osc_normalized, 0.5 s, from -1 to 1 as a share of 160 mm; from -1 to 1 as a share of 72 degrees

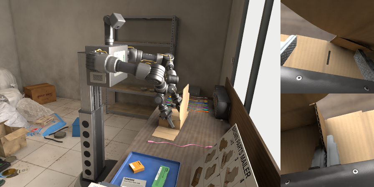R 556 -86 28, 54 -8 -84, -15 -99 0, 2. L 617 145 47, 56 -9 -82, -16 -99 0, 110. Base. Camera 637 -1297 611, -25 93 -29, 96 27 3

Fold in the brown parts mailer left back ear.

[0.000, 0.000, 0.000, 0.002, -0.003, -0.002, 1.00, -0.111, 0.037, 0.147, 0.010, 0.068, 0.001, -1.00, 0.000, 0.000, 0.000]
